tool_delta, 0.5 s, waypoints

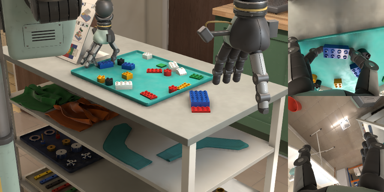R 188 357 839, 0 100 0, -29 0 96, 126, tips 0 -75 145, 23 74 147, 0 74 147, -23 74 147. L -176 677 1905, -4 100 -2, 87 4 48, 58, tips 0 39 145, 23 -92 138, 0 -37 147, -23 -90 139. Base. Camera 702, 0 40 92, 100 1 0

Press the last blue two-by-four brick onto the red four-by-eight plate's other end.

R500500500500500500500 L491501478500501499485t500485498i500509505m500521496r500500500 B500500500
